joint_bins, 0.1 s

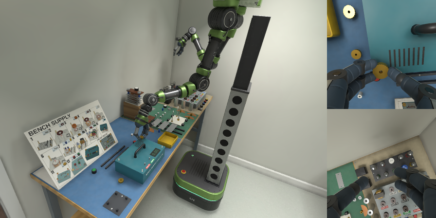R joints 17 12 128 48 -110 110, 534 -265 1243, 37 -4 -93, -26 -96 -6, 42, tips 0 -30 145, 12 29 147, -12 29 146. L joints 55 6 77 -21 -49 -147, 330 627 898, -2 -1 -100, 18 98 -2, 15, tips 0 18 145, 12 -15 146, -12 -15 146. Torso joints 828. Base. Camera -145 1382 1556, 37 -81 -46, -88 -46 9

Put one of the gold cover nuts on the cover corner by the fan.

128 128 128 128 128 128 84 128 128 128 128 128 128 128 128 128 128 128 128 128 128 128 2 128 128 128 128 128 128 128 128 128 128 128 128 128
